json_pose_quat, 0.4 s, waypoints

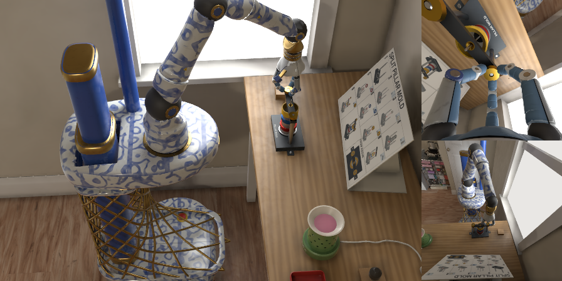R 479 175 167, 0 0 -100, -40 92 0, 23, tips 0 -19 146, 16 10 146, -17 11 146. Base. Camera 179 -1242 1537, 1 66 -75, 100 -4 -2
{"arm": {"position": [0.479, 0.175, 0.167], "rotation": [0.000, 0.205, -0.979, 0.000], "gripper": 0.023, "thumb": [0.000, -0.019, 0.146], "index": [0.016, 0.010, 0.146], "middle": [-0.017, 0.011, 0.146]}, "base": [0.000, 0.000, 0.000]}

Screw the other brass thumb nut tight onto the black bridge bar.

{"arm": {"rotation": [0.002, -0.283, -0.959, 0.000], "gripper": 0.008, "thumb": [0.000, -0.006, 0.140], "index": [0.003, 0.001, 0.138], "middle": [-0.002, 0.000, 0.138]}}
